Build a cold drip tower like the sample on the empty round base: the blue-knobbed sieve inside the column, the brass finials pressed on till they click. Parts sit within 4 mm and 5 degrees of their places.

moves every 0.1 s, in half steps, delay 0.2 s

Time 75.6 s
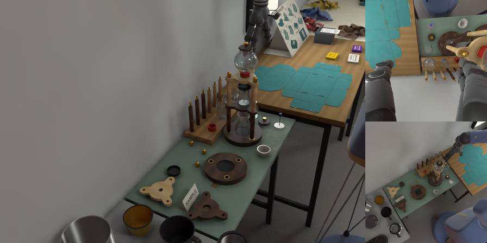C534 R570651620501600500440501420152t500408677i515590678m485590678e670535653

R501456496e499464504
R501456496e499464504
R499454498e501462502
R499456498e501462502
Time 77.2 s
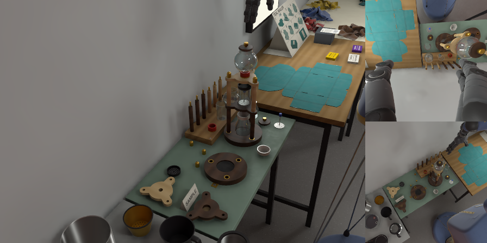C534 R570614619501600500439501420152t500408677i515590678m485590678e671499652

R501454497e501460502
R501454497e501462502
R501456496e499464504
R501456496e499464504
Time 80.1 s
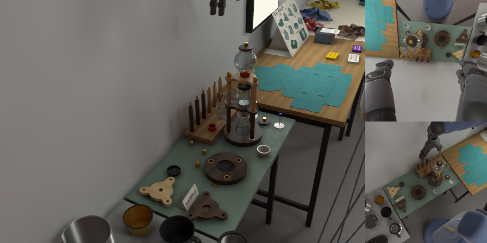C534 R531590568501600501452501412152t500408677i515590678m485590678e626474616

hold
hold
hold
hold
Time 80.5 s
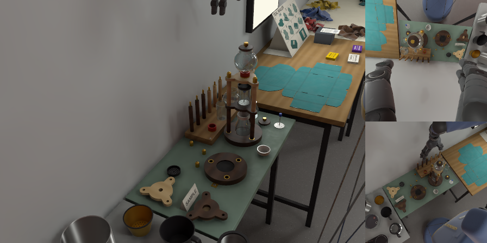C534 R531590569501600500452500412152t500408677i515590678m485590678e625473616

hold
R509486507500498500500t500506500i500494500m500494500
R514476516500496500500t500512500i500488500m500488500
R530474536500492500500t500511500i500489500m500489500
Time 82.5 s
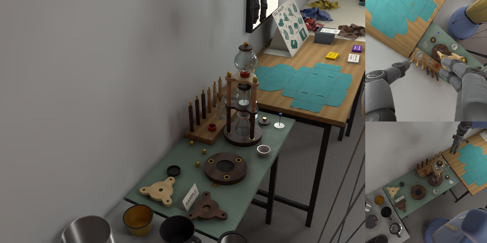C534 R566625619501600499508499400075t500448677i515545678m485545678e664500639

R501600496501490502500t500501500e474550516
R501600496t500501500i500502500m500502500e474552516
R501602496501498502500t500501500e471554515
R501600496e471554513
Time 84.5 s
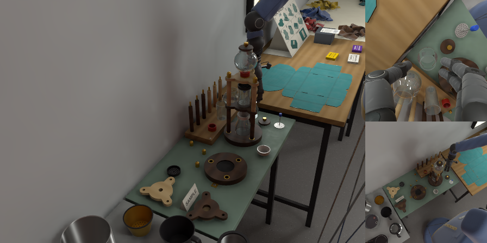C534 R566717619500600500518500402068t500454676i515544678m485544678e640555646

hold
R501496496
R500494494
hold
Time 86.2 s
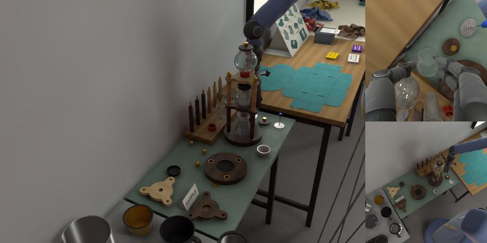C534 R566726618500600500518500402044t500466677i515533678m485532678e643567645

R501494497t500502500i500499500m500499500
R501480497t500506498i500496499m500496499e513508502
R501462497t500511497i500492498m500493498e529510504
R502438499502502499500t500512496i500491497m500491497
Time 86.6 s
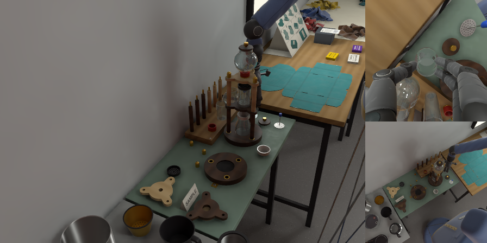C534 R566725618500600500518500402040t500468677i515531678m485530678e644567646

R501416497t500512496i500489497m500490497
R499400496500502500500
R501394496e528452507
R501388496500504500500t500512497e530448506
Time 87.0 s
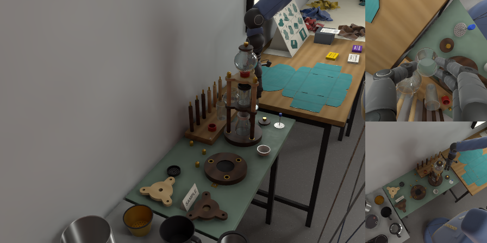C534 R566709618500600500517500401038t500470676i515530678m485530678e651562647

R501390497e527452505
R501392497499502498500e524456502
R499392498499504498500e524456502
R494398494e513460500
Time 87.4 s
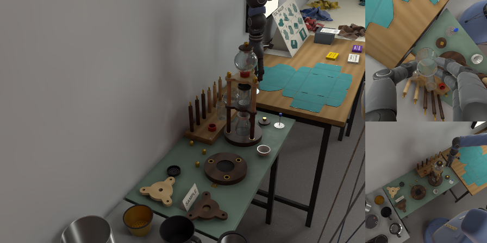C534 R566685618499600501515501401038t500470676i515530678m485530678e659550648

R483404494499502498500e499458498
R455420489499504498500e464454494
R429438481e428460488
R411454477501504497500
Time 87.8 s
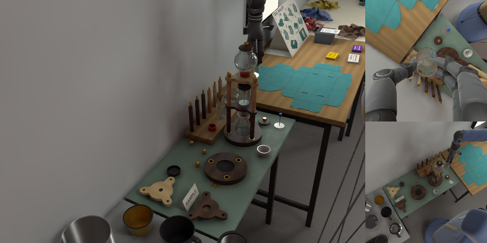C534 R561666617499600500512500401038t500470676i515530678m485530678e658541648

R401464474
R402474472500504500500
R404478469500504500500
R404482465500504500500e404492471
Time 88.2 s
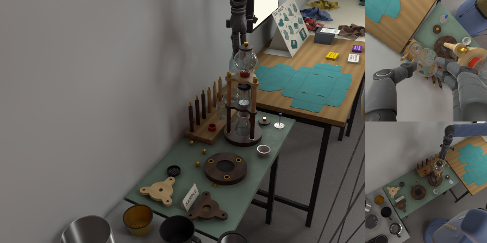C534 R541658613501600500509500400038t500470676i515530678m485530678e638536644

R404488458501504502500e405492467
R406492451501504502500
R409496444501504502500
R419502436501506502500
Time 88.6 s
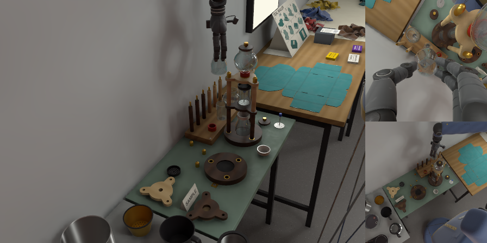C534 R520656605501600500506500400038t500470676i515530678m485530678e616534637

R428510426e414514457
R441514415501504502500e420516457
R459518406501504502500e432518461
R479524401501504502500
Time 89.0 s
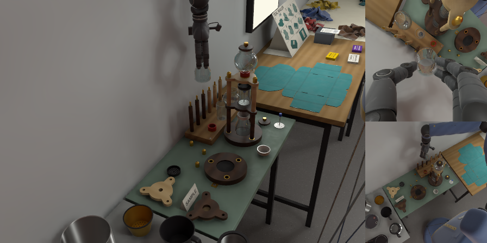C534 R503659589501600500502500400038t500470676i515530678m485530678e598536628

R495528400501504502500
R511534400498504501500
R519536401498504501500
R529538404500504500500
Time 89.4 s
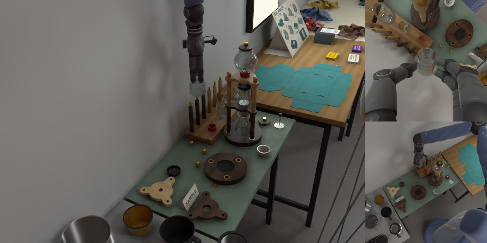C534 R501666568500600500499500400038t500470676i515530678m485530678e587542621

R537540408500504500500e471530479
R540544411
R542546417498504501500
R546552417
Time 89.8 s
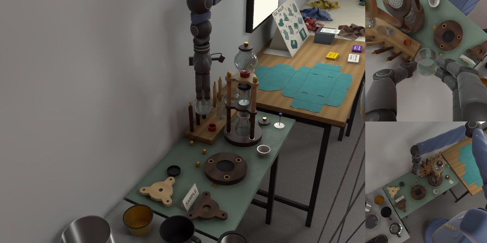C534 R508675548500600501497501400038t500470676i515530678m485530678e581548617

R546554422500504500500
R544560429e473550474
R543568431500502500500e475554473
R540576441498502501500e483562476
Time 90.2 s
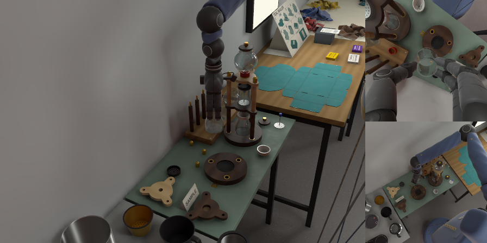C534 R518688532500600501494501400038t500470676i515530678m485530678e575559612

R535582449498502501500
R526586465
R513580478500502500500
R507564489e507564491
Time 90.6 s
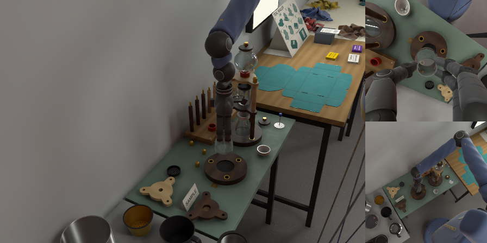C534 R525706521500600500492500400038t500470676i515530678m485530678e572573606

R502540495
R502518499
hold
hold
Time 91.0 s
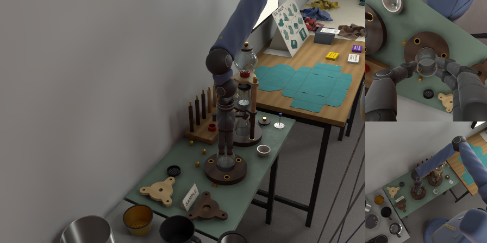C534 R526717520500600500492500400038t500470676i515530678m485530678e572582605

hold
R499508496
R496518495
R497520497
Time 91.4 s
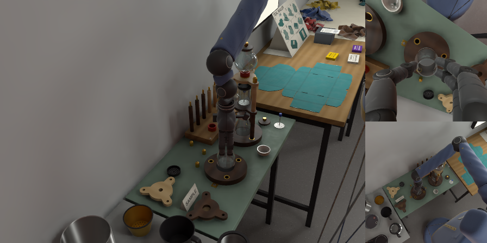C534 R525718520500600500492500400038t500470676i515530678m485530678e572583604

R499518496
R501510496
R501502497
hold
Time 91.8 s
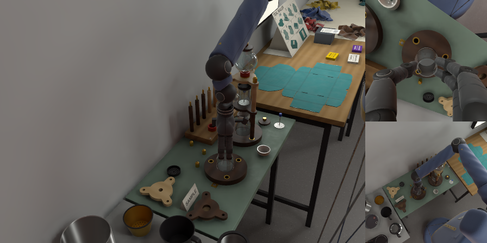C534 R525721520500600500492500400037t500469676i515530678m485529678e572585603

hold
Rt500509498i500493499m500493499
R501498497t500503499i500498499m500498499
Rt500499500i500501500m500501500
Rt500498500i500502500m500502500
R501496497t500497500i500503500m500503500
R501492497t500496500i500504500m500504500
R501480497t500488500i500512500m500512500
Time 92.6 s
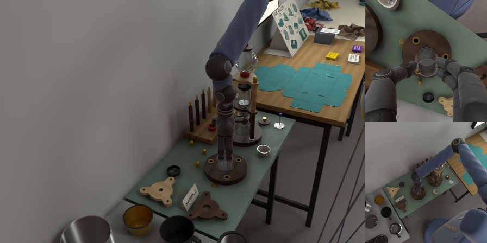C534 R525721520500600500492500400041t500467677i515532678m485531678e572585604

R503468497t500485500i500515500m500515500
R508458499500504500500i500512500
R515454507501508504500
R537464519505516507500e528478535
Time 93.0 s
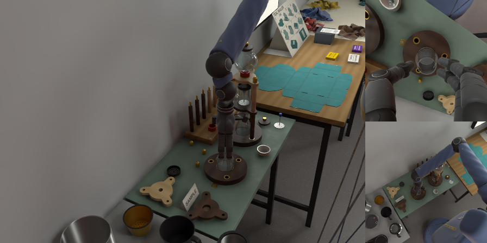C534 R525717520500600500491500400066t500455677i515544678m485543678e573582605

R556478526506524511500e538488539
R564492530507528512500
R564500530505530513500
R562506531505530515500
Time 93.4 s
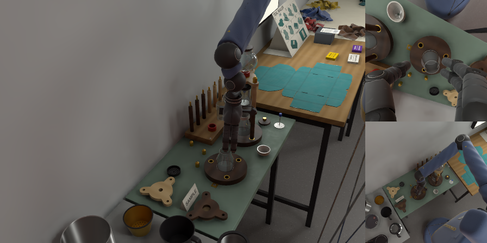C534 R534710525493600503477502403074t500451677i515547678m485547678e580580613

R565512532505530515500
R573520537505526513500e561522539
R581526541503518509500e573524544
R583532540502510506500e583526546
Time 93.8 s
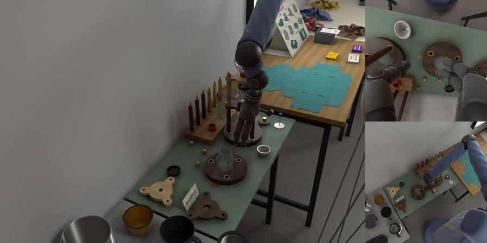C534 R548713532484598509456501410074t500451677i515547678m485547678e592584621

R579540541501504502500e589526544
R561548533e579526535
R545554524e564530524
R523546511e539528509
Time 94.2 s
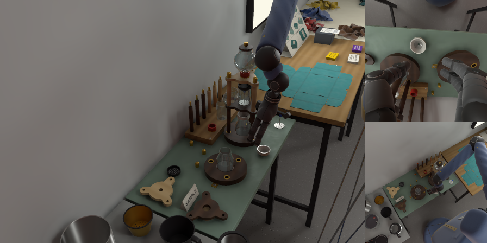C534 R566722543481597511450500413074t500451677i515547678m485548678e608590629

R509534501e525522506
R501518496e514510503
hold
hold
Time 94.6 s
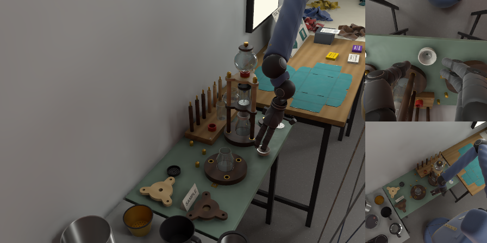C534 R569730544481598511450500413074t500451677i515547678m485548678e613595629

hold
R501506497t500505500i500495500m500495500
R501518497
R501530497t500505500i500495500m500495500
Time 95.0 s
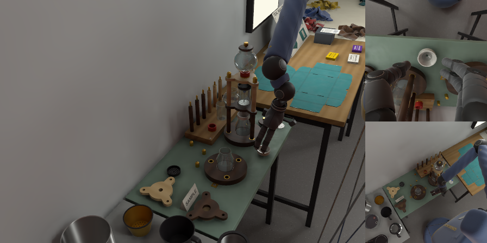C534 R569731544481598511450500413073t500452677i515547678m485547678e613595629

R501536497t500505500i500495500m500495500
R499530498501500502500t500505500i500495500m500495500
R501522497t500505500i500495500m500495500
Rt500505500i500495500m500495500
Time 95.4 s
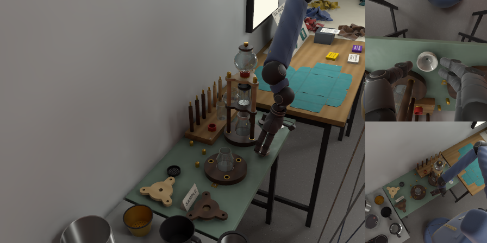C534 R569738544481598511450500413062t500457677i515541678m485541678e615600628

R501500497t500505500i500495500m500495500
R499498498t500505500i500495500m500495500
Rt500505500i500495500m500495500
Rt500503500i500498500m500499500
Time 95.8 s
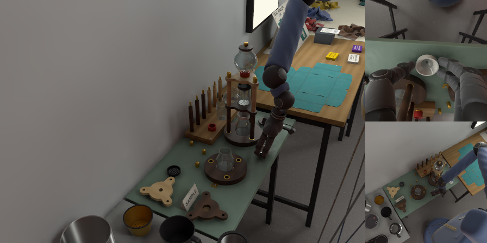C534 R569740544481597511450500413051t500463677i515536678m485536678e615601628

R501496497t500506498i500496499m500496499
R499482496t500510497i500493498m500494498e495486504
R495464493t500510497m500493498e489476504
R477444485t500511497i500491498m500492498e471470498
R459430475t500510498e451464488
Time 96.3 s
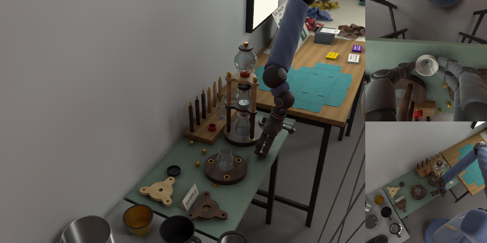C534 R569738544480597511450500413048t500465676i515535678m485535678e614599628

R442424464
R430426455501498497500
R425432453501488497500
R422436454502478499500e434456471
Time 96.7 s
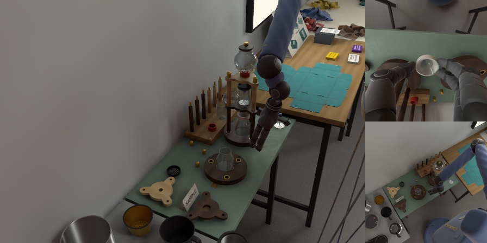C534 R559724539480597511450500413048t500465676i515535678m485535678e600591624

R426444455500470500500e447454477
R429452456500466500500
R427458456500464500500
R427466456500466500500
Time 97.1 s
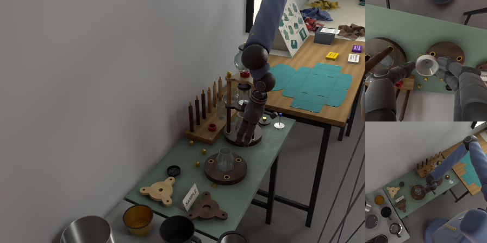C534 R542711529479597508467500406048t500465676i515535678m485535678e587582618

R438484463500474500500
R454506472501482502500
R476522485501490502500e495516491
R494528494e504520499
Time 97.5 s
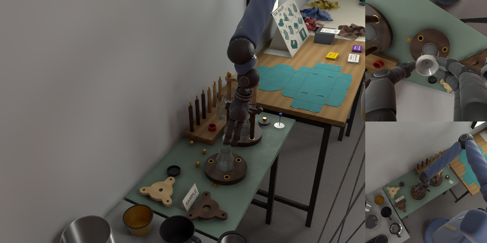C534 R528706521479598503488501401048t500465676i515535678m485535678e579580612

R501520497e508516504
Re508506505
hold
hold
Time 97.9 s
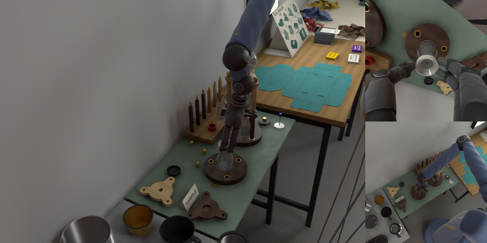C534 R526711520478597503491501400048t500465676i515535678m485535678e579583611

R501504496498500501500
R501512496
R501516497
R501516497
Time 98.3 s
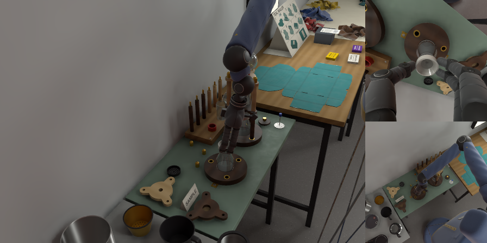C534 R525713520478597502491500400048t500465676i515535678m485535678e580584611

R501516497
R501512497
R501506497
hold
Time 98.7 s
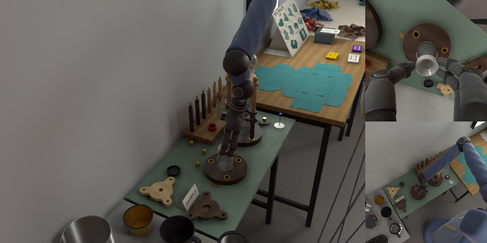C534 R526717520478597502491500400048t500465676i515535678m485535678e581587611

hold
Rt500505499i500496499m500496499
R499498498t500499500i500499500m500499500
Rt500498500i500502500m500502500
R501498497t500497500i500503500m500503500
R501496497t500497500i500504500m500504500
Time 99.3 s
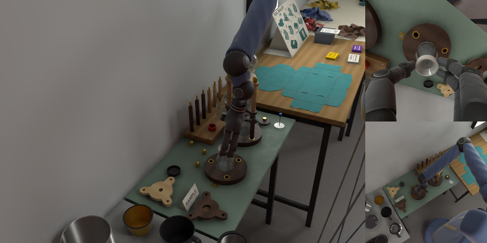C534 R525717520478597502491500400049t500463677i515535678m485535678e581587611

R501492497t500492500i500508500m500508500e498490501
R501480497
R501470497
R501466497
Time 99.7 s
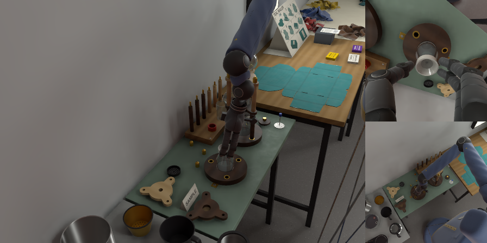C534 R525715520477597502491500400063t500456677i515542678m485542678e580585611

R501466496t500499500
R501478497
R501492497
hold
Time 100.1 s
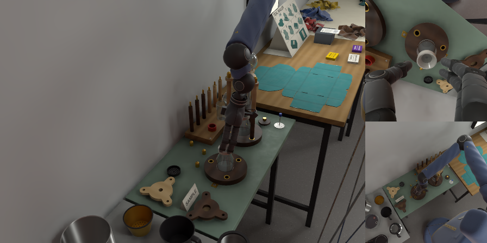C534 R526709520477597502491500400067t500454677i515544678m485544678e580581612

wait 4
R503500497
hold
R501498497
hold
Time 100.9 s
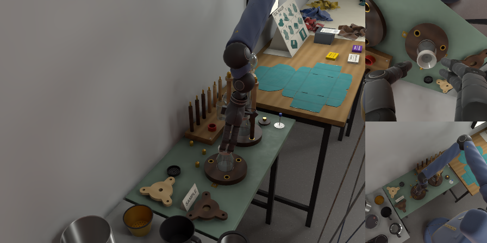C534 R526709520477597502491500400067t500454677i515544678m485544678e580581612

hold
R497484503499498498500t500508500i500492500m500492500
R491468512t500512500i500488500m500488500
R481452535t500512500i500488500
R471446555501498497500t500502500i500498500m500499500e525448533
R460444572501496496500t500505499i500496500m500496500e530444536
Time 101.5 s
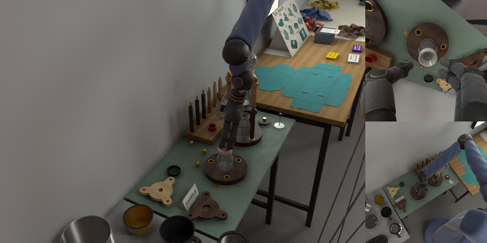C534 R524704523478598501492499400048t500464677i515535678m485535678e582577615

R456450578499496496500t500501500i500499500m500499500e536452536
R454454585499496496500t500506499i500496500m500496500
R452458585499496496500t500501500i500498500
R452464585499496496500t500503500i500498500
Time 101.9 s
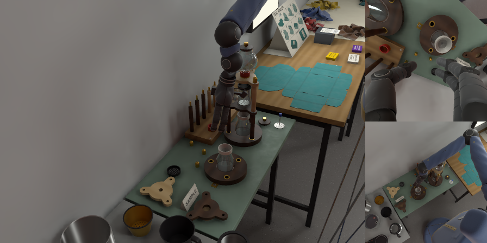C534 R516694538481598500495499400043t500467676i515532678m485533678e589565622

R452466585499496496500t500499500i500499500e521468516
R452470585499496496500i500500501
R449472589501498496500i500501500
R452482590501498496500
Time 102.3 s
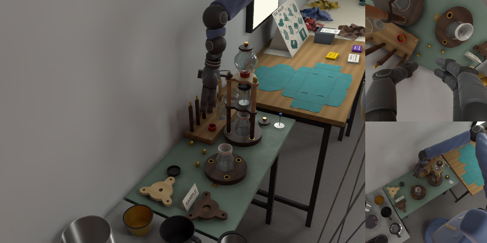C534 R505687558484599498498497400039t500469676i515530678m485531678e594559626

R454490585499496498500
R461506569
R474520546500500500500e489510493
R487530522502500499500
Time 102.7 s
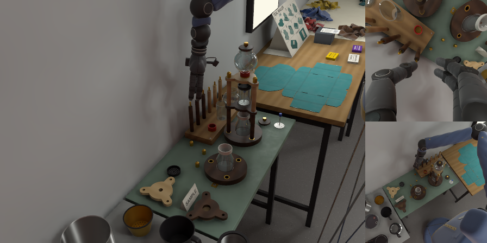C534 R495684577487599496500496400041t500468676i515531678m485531678e595557627

R496530506
R501518497
hold
hold
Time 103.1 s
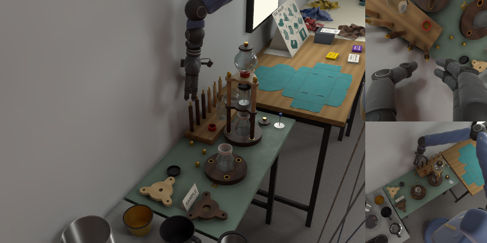C534 R492691582488599496500496400041t500468676i515531678m485531678e593560626

hold
hold
R499496496
hold
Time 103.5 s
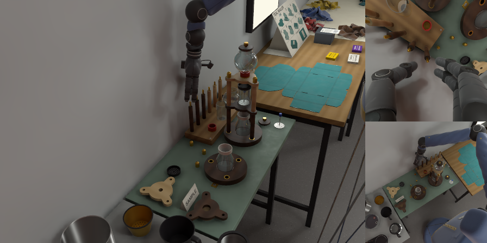C534 R492691582487599497500497400041t500468676i515531678m485531678e594560626

hold
hold
R501514497t500504500i500495500m500496500
R501532496
R501548496m500496500
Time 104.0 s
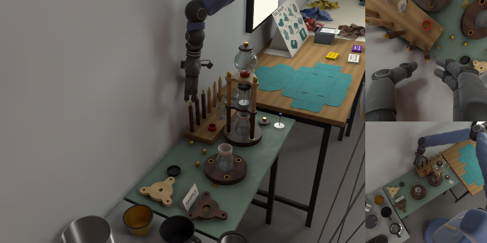C534 R492691582487599497500497400040t500468676i515531678m485531678e593561626

R499554496t500504500i500495500m500496500
R501552496i500495500m500496500
R501538496t500504500m500496500
R503520497t500504500i500495500m500496500e494512494
